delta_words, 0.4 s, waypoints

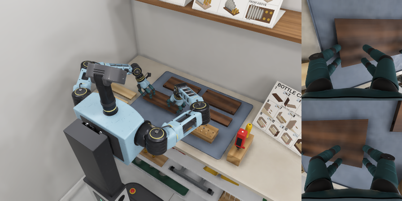R 61 1244 1179, -16 95 27, 79 29 -54, 50, tips 19 -33 131, 19 33 131, -19 35 131, -19 -33 131. L -111 1244 1308, 31 95 -8, 73 -29 -62, 49, tips 19 33 131, 19 -33 131, -19 -35 131, -19 33 131. Base. Camera 1291, -6 71 71, 100 8 0

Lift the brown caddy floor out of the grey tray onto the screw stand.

R left 11 down 10 near 3 tipleft 1 open 1t500500500i500500500m500463488r500500500 L down 11 near 12 tipnear 1 tipright 1 open 1t500500500m500537489r500500500 B500500500
